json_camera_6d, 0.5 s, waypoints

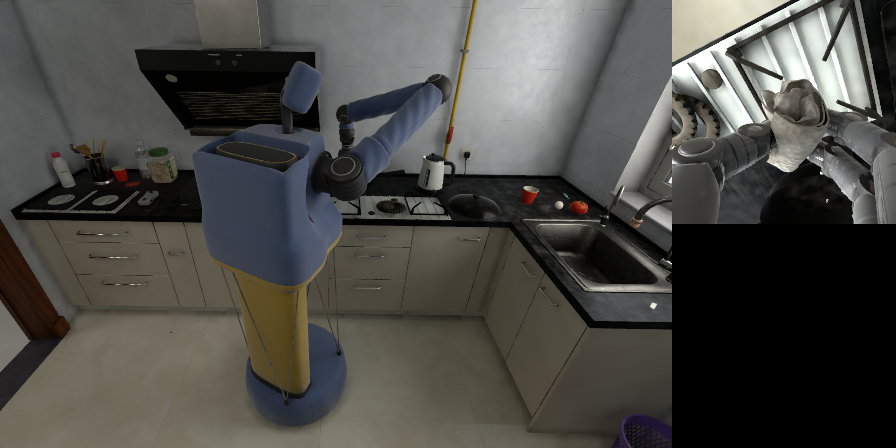R 72 -253 1802, 7 77 64, -88 -25 40, 17, tips 0 -10 176, 15 33 178, -15 26 179. Base. Camera 1754, 1 -85 -53
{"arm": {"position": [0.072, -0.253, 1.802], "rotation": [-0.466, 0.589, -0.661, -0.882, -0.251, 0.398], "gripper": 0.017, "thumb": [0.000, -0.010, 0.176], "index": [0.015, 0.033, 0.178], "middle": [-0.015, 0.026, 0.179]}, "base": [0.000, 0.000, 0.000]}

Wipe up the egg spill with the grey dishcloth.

{"arm": {"position": [0.072, -0.252, 1.802], "rotation": [-0.463, 0.589, -0.662, -0.884, -0.253, 0.394], "gripper": 0.002, "thumb": [0.000, -0.004, 0.174], "index": [0.015, 0.028, 0.177], "middle": [-0.015, 0.017, 0.176]}, "base": [-0.092, 0.122, 0.224]}
